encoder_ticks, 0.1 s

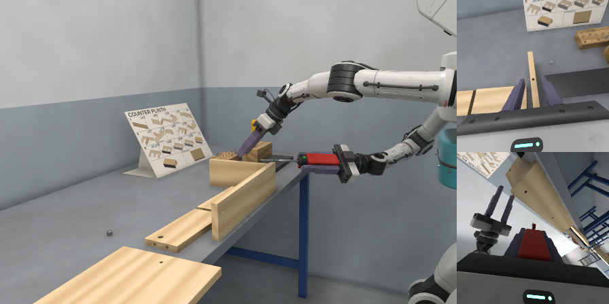R joints 28 35 -71 110 -70 -31 -109, 510 25 125, 78 61 11, -44 67 -59, 42. L joints 95 -3 -108 49 -111 58 -116, 732 -3 138, 65 1 -76, 1 -100 -1, 44. Torso joints 315. Base. Camera 206 1170 420, 44 -87 -21, -90 -44 -3
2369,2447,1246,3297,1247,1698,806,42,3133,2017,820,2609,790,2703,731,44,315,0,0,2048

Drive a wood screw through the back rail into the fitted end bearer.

2314,2403,1257,3300,1243,1619,819,32,3133,2017,820,2610,789,2703,733,44,315,0,0,2048
